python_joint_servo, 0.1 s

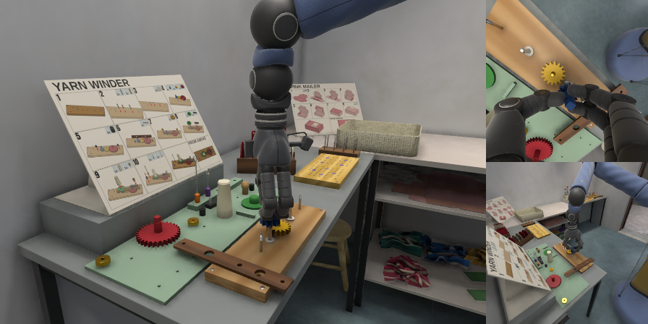R joints -9 115 -3 124 -66 15 6, 504 -582 82, -2 3 -100, -54 84 4, 1, tips 0 -14 158, 15 10 159, -15 11 160. Torso joints 568. Base. Camera 320 -13 373, 38 -88 -29, -92 -39 0
arm.servo_j([-0.152, 2.010, -0.052, 2.165, -1.153, 0.270, 0.100])
arm.gripper.move(0.001)
arm.move_thumb(0.000, -0.014, 0.158)
arm.move_index(0.015, 0.010, 0.159)
arm.move_middle(-0.015, 0.011, 0.160)
torso.move(0.568)
base.move(0.000, 0.000, 0.000)

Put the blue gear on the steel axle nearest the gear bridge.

arm.servo_j([-0.136, 1.999, -0.064, 2.161, -1.153, 0.276, 0.099])
arm.gripper.move(0.000)
arm.move_thumb(0.000, -0.006, 0.154)
arm.move_index(0.015, 0.005, 0.158)
arm.move_middle(-0.015, 0.002, 0.155)
